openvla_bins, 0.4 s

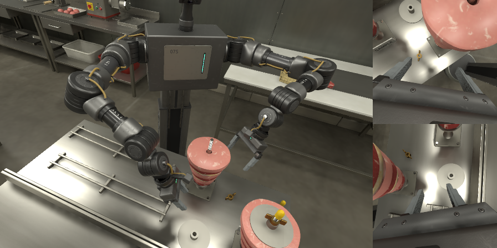R -9 270 746, 43 71 56, -8 65 -76, 57. L 213 137 856, -48 76 44, -40 -63 67, 110. Base. Camera 841, 9 -75 -66

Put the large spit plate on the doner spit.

151 187 127 123 176 158 117 148 154 139 128 128 128 255 128 128 128
